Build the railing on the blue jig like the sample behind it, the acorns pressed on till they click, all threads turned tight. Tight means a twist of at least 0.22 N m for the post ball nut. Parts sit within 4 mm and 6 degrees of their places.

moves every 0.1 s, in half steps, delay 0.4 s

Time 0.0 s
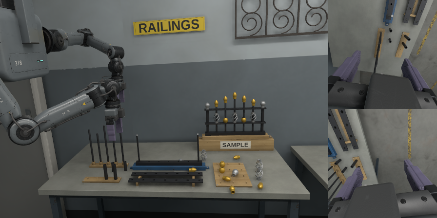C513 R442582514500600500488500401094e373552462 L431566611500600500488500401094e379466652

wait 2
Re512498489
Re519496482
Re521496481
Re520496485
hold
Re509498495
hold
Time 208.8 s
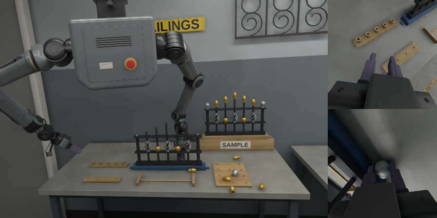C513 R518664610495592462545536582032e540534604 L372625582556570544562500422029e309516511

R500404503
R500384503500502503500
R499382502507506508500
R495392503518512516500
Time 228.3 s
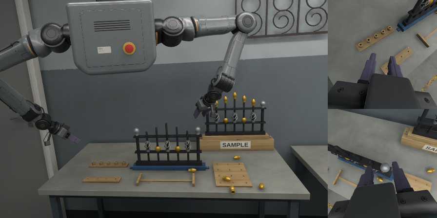C513 R544584587471571564591500541043e594468557 L372610582556570544562500422029e309501511

R475496506478474495500
R482494501476472491500
R491490495474472487500e481448523
R502486491474472484500e479448519
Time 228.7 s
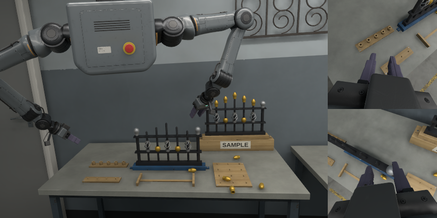C513 R538585590463577552585505553043e593463560 L372610582556570544562500422029e309501511

R513484490477474481500e479450517
R522482489478478480500e479456514
R523480490481482479500e480460512
R523480493484486482500e483466512
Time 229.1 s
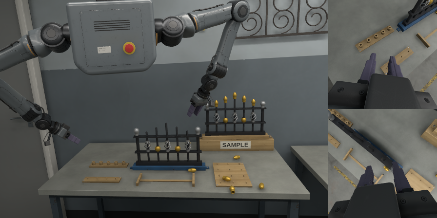C513 R535583590461586532574509566043e589453566 L372610582556570544562500422029e309501511

R521484493488490486500e487476507
R514490496493494492500
hold
hold
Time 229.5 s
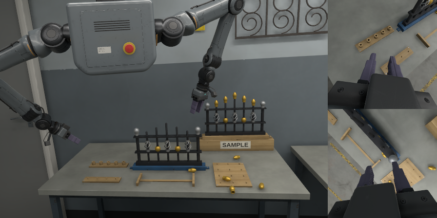C513 R539579588472595510563511577043e585443569 L372610582556570544562500422029e309501511

R500500500
hold
hold
R500500500500500497500
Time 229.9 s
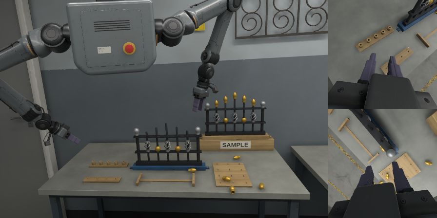C513 R542577587476597505561511579043e583439570 L372610582556570544562500422029e309501511

R500502500e506510492
R498504499497502495500e516518482
R497506498495504493500e521528476
R497504500495504491500e524540470
R498502503494504488500e526546470
R499498507496502486500e524552473
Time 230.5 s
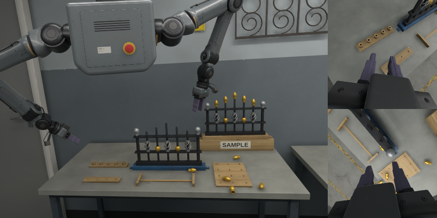C513 R542577587478597504561510579043e583439569 L372610582556570544562500422029e309501511

R500496513496500486500e524560473
R502492514497500485500e520564478
R503488518500500484500e515558484
R505488517500498487500e510550490
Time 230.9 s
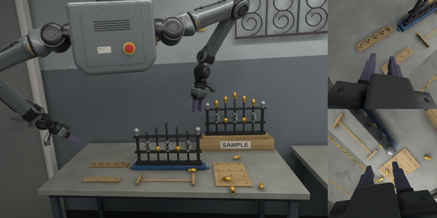C513 R541578587486599501564509576043e588447563 L372610582556570544562500422029e309501511

R504490511500498490500e507538495
R504494508e504524495
hold
hold
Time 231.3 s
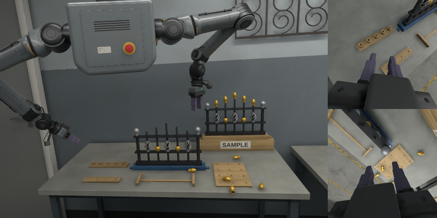C513 R542576591496600500564503577043e593460558 L372610582556570544562500422029e309501511

R500500500
hold
R500500500501498498504 L500500500500500500519
R500506500501492498500 L510498503
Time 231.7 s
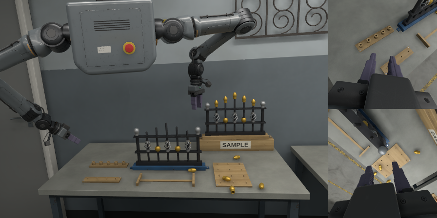C513 R542575592500600500564500577043e593465557 L372610582556570544562500422029e310501511

R500514500500484500500 L525496507499498502500
R500518500499470502500 L548492513493496505500
R500518500500454500500 L568490518485494509500
R500516500500446500500 L578490521481492511500
R501516498500442500500 L579490519479492514500
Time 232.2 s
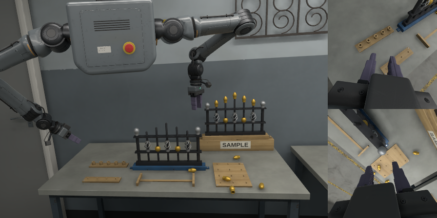C513 R542576593500600500560500580043e594466557 L373610583556570544562500422033e310501511

R501518498500440500500 L579490519478490515500
R500518500500440500500 L578490521478490515500
R499516502500440500500 L579490519478490515500
R502516501501440498500 L579490519478488518500
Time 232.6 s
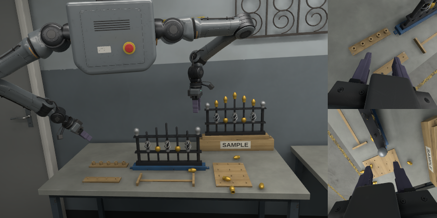C513 R542579593500600500529500596047e594470557 L388608587549578539566496425048e312509512

R500518500500438500500 L579488519479488519500
R500518500500438500500 L576488520481488518500
R500516500500440500500 L576490520479488517500e604562616
R500516500500442500500 L579490519479488517500e605532645
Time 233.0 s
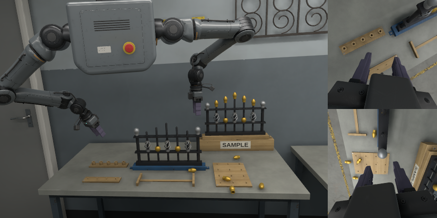C513 R542583592500600500490500599047e594474557 L403606591538588529572492431048e322525520

R502514501500450500500 L569488519485490516500e575484659
R500512500502460501500 L551492513486492514500e546446657
R498512499502464501500 L537496509487492513500e540432639
R500510500500462500500 L544496509486492512500e557428624
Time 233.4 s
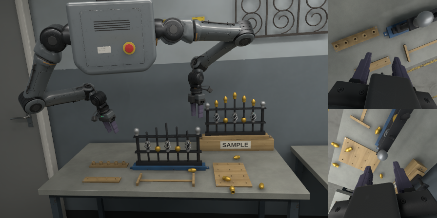C513 R542587592500600500441500581047e594479556 L423603595522596517580492440048e341541540

R500512500500454500500 L561496513483490515500e592422622
R499516502500446500500 L572496519485488516500e615424606
R500516500500440500500 L572504519490492513500e608440573
R498518499500440500500 L560516514494496508500e587458541
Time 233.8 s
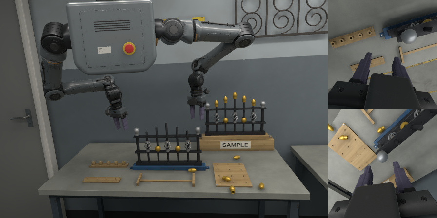C513 R542590592500600500419500559047e594480556 L435601599511599510584496446048e354533573

R500518500500440500500 L537530509e552476521
R500518500500440500500 L515538504e524488509
R498518499500440500500 L500536500e508496503
R500518500500440500500 L500524500e504498501
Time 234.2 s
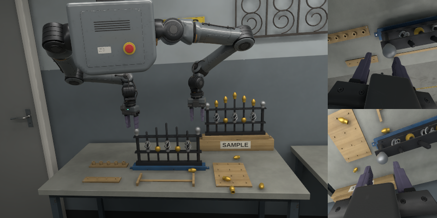C513 R542593593500600500402500520047e593484556 L449601602501600501588500452048e376518595

R500520500500444500500 L500512500e502500501
R500526500500454500500
R500538500500472500500
R500544500
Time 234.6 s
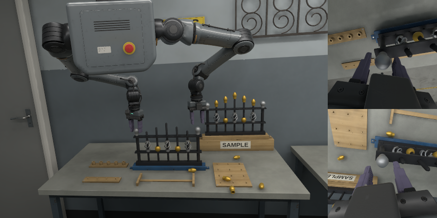C513 R542597592500600500403500475047e593488555 L452609603500600500588500452048e384514598

R500540500500498500500
R500530500
R500516500
hold
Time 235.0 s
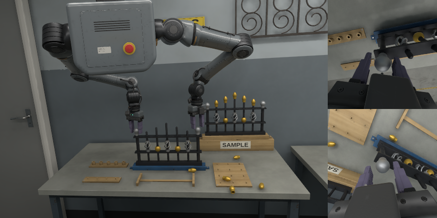C513 R542604592500600500414500449047e592493554 L453610603500600500588500452048e384514598

hold
R500498500500500500475 L501500498500500500475
L504500498
R500500500
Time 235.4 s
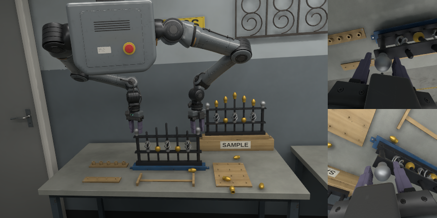C513 R542610593500600500414500449047e590498554 L453610603500600500588500452048e384514598

R500500500500506500500 L500500500500506500500
R500500500500538500500 L501500498498544499500
R500500500500574500500 L501500498498586499500
R500500500500590500500 L501500498500604500500e512466517
R500500500500592500500 L501500498500608500500
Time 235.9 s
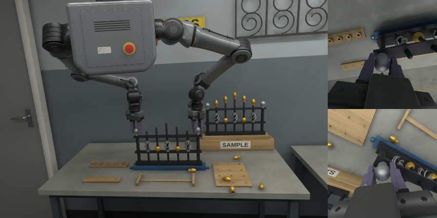C513 R542610592500600500414500449033e591498554 L453610603500600500588500452033e385514598

R500500500500592500500 L501500498498608499500
R500500500500592500500 L501500498500608500500e518462516
R500500500500592500500 L501500498500608500500
R500500500501592498500 L501500498500608500500
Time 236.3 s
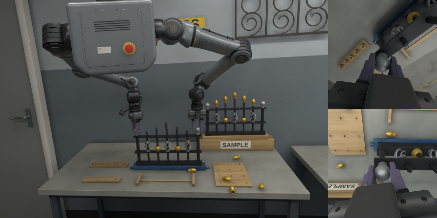C513 R542610592500600500400500501032e590499553 L453610603500600500542500409033e386510600

R500500500501592498500 L500500500500608500500e524462511
R500500500500592500500 L500500500500608500500
R500500500500594500500e497512488 L500500500500608500500e516478505
R500500500500592500500 L500500500500606500500e504498501
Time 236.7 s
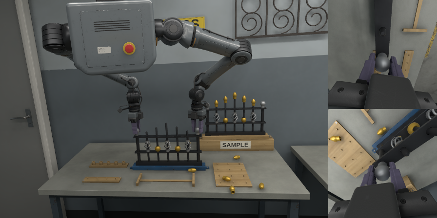C513 R542610592500600500424500565032e590500552 L453610603500600500462500407033e390502604

R500500500500592500500 L500500500500606500500e498506499
R500500500500592500500 L502500501500608500500e503500500
R500500500500592500500 L502500501500608500500e503498500
R500500500500592500500 L502500501500608500500e498504499
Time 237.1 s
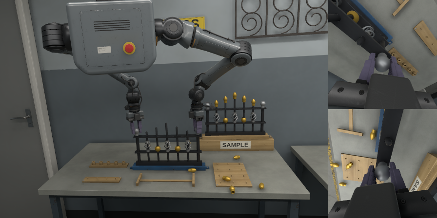C513 R542610593500600500476500597032e590501550 L453610603500600500411500455033e394495606

R500500500500592500500 L502500501500608500500e498504499
R500500500500592500500 L503500500501608498500e500502500
R500500500500592500500 L503500500501608498500e502498501
R500500500500592500500 L503500500500608500500e498504499
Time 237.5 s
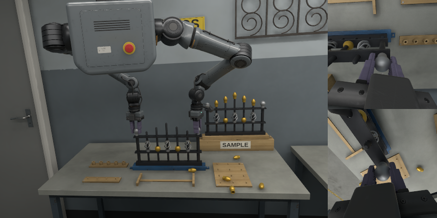C513 R542610593500600500551500586032e589504548 L453610603500600500410500543033e394495605

R500500500500592500500 L503500500500608500500e498504499
R500500500500592500500 L503500500500608500500e503498500
R500500500500594500500 L503500500501608498500e502496501
R500500500500592500500 L503500500501608498500e500502500
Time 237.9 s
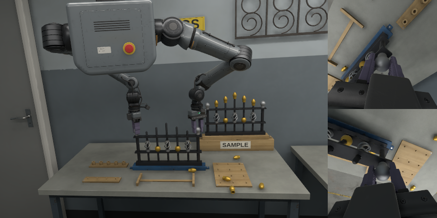C513 R542610593500600500594500533032e589506545 L453610603500600500470500595033e394495606

R500500500500592500500 L503500500500608500500
R500500500500586500500 L503500500500600500500
R500500500500554500500 L501500498500564500500
Le500498500
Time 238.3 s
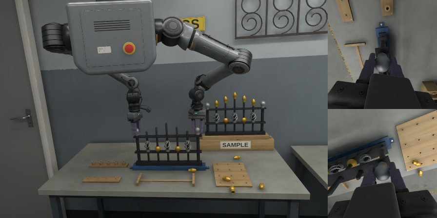C513 R542610593500600500593500464032e587510542 L453610603500600500549500587033e394495605

hold
R500500500500500500500
R500500500500500500510 L501500498500500500510
hold
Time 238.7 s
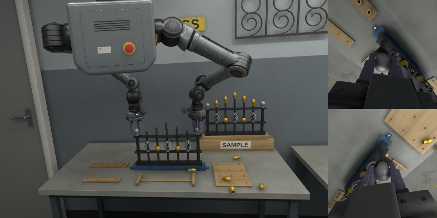C513 R542610593500600500566500425032e585514538 L453610603500600500588500547033e397491606

hold
hold
hold
hold
R500500500500494500500 L500500500500492500500
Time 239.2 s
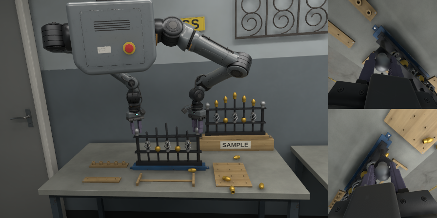C513 R542610593500600500565500424036e585513538 L453610603500600500589500545032e397492606

R500500500500456500500 L500500500500456500500
R500500500500414500500 L499500502500416500500
R502500501500396500500 L499500502500398500500
R500500500500394500500 L500500500500396500500
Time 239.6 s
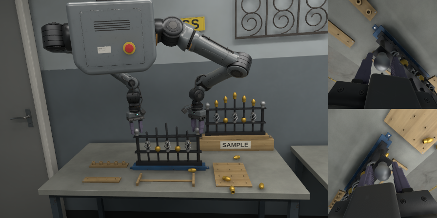C513 R542610593500600500565500424042e585514538 L453610603500600500589500546042e397492606

R500500500500394500500 L500502500500396500500
R500500500500392500500 L500502500500394500500
R500500500500392500500 L500500500500394500500
R500500500500392500500 L500500500500396500500
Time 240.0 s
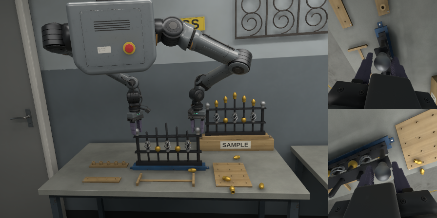C513 R542610593500600500597500477042e587510542 L453610603500600500546500589042e393498605

R500500500500392500500 L500500500500396500500
R500500500500394500500 L499500502502394501500
R500500500500394500500 L500500500502394501500
R500498500500392500500 L501500498500396500500e493526487
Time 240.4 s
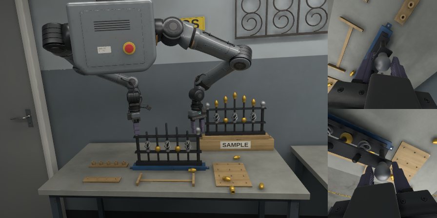C513 R542610593500600500583500555042e589506546 L453610603500600500468500595042e388506602

R500500500500392500500 L500500500500396500500e497510495
R499500502500392500500 L499500502500394500500e500498500
R500500500500394500500 L500500500500396500500e501500498
R500500500500394500500 L500500500500396500500e502500501
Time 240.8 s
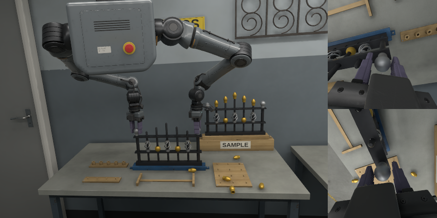C513 R542610593500600500517500598042e590503549 L453610603500600500410500543042e385514598

R501500498500392500500 L500500500500394500500e500502500
R500500500500392500500 L500500500500394500500e502500501
R500500500500392500500 L501500498500396500500e502498501
R499500502500392500500 L500500500500396500500e501502498
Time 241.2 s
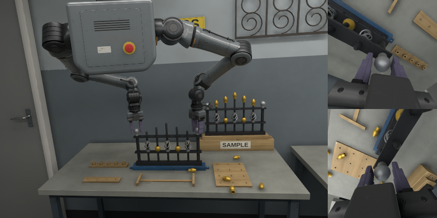C513 R542610593500600500441500580042e590501551 L453610603500600500406500466042e385515597

R500500500500394500500 L500500500498394499500e500498500
R500500500500394500500 L500500500498394499500e500500500
R500500500500392500500 L500500500500396500500e502500501
R500500500500392500500 L500500500499394502500e502500501
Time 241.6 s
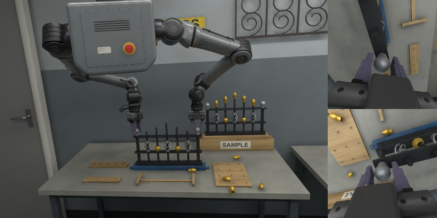C513 R542610593500600500401500511042e590499552 L453610603500600500459500409042e385515597

R500500500500394500500 L500500500500394500500e501502498
R500500500500392500500 L500500500500394500500e500498500
R500500500500392500500 L500500500500396500500
R500500500500400500500 L502500501500402500500e496518489
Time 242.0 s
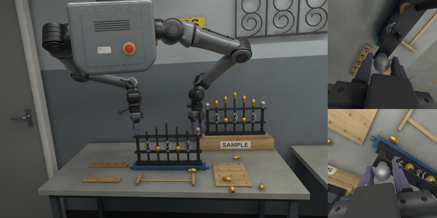C513 R542610593500600500423500436042e591498554 L453610603500600500536500407042e384515597

R500498500500438500500 L498500499500440500500
R500500500 L500500500500480500500
hold
L500500500500500500500
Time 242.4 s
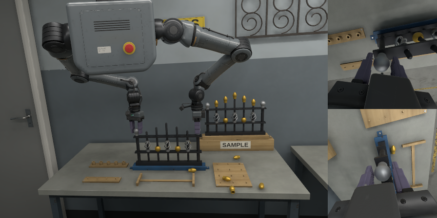C513 R542610593500600500494500400042e591497555 L453610603500600500592500461042e385516597

R500500500500500500480 L500500500500500500481
hold
hold
hold
hold
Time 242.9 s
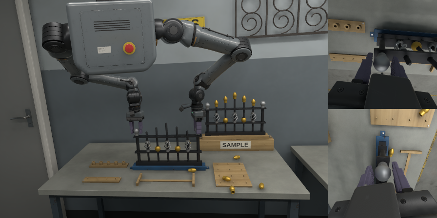C513 R542610593500600500512500401042e591497555 L453610603500600500597500478042e384518596

hold
R500500500500508500500 L503500500500508500500
R500500500500546500500 L503500500500544500500
R500500500500586500500 L503500500500584500500
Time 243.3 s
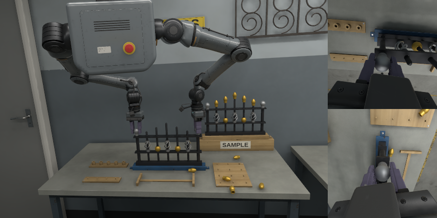C513 R542610593500600500512500401032e591497555 L453610603500600500597500478033e384518596

R500500500500604500500 L503500500500602500500
R500500500500606500500 L503500500500604500500e509464520
R500500500500606500500 L503500500500604500500
R500500500500608500500 L503500500500606500500
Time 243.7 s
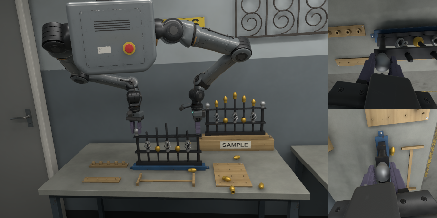C513 R542610593500600500488500401032e591497555 L453610603500600500590500456033e384517596

R500500500500608500500 L503500500500606500500e515462517
R500500500500608500500 L503500500500606500500
R500500500500606500500 L503500500500606500500
R500500500500606500500 L503500500500604500500e523462513
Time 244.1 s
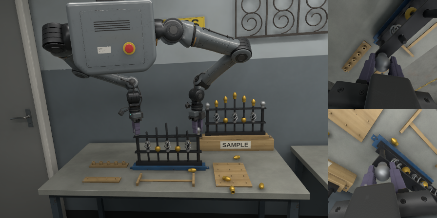C513 R542610592500600500427500432032e591498554 L453610603500600500542500409033e386510600

R500500500500608500500 L503500500500604500500
R500500500500608500500e499510489 L501500498500604500500
R500500500500608500500 L501500498500604500500e513480506
R500500500500608500500 L501500498500606500500e500500500
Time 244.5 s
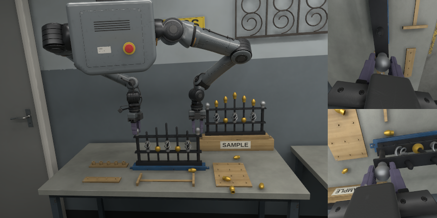C513 R542610592500600500400500507032e590499553 L453610603500600500464500407033e390502603

R500500500500606500500 L501500498500606500500e498504499
R500500500500606500500 L501500498500604500500e500500500
R500500500500608500500 L501500498500604500500e500500500
R500500500500608500500 L501500498500604500500e503500500
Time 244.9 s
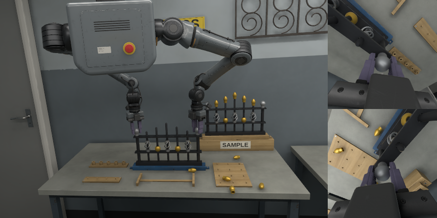C513 R542610592500600500445500583032e590501551 L453610603500600500405500469033e394495605

R500500500500608500500 L501500498500604500500e503498500
R500500500500608500500 L501500498500606500500e500500500
R500500500500606500500 L501500498500606500500e500502500
R500500500500606500500 L501500498500604500500e498504499
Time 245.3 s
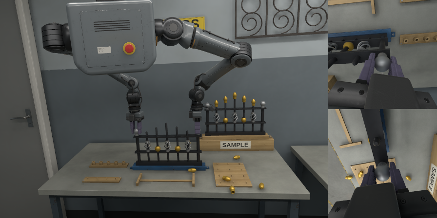C513 R542610593500600500513500599032e590503549 L453610603500600500407500538033e394496605

R500500500500608500500 L501500498500604500500e500500500
R500500500500608500500 L501500498500604500500e500500500
R500500500500608500500 L500500500500604500500e500500500
R500500500500608500500 L500500500500604500500e504496501
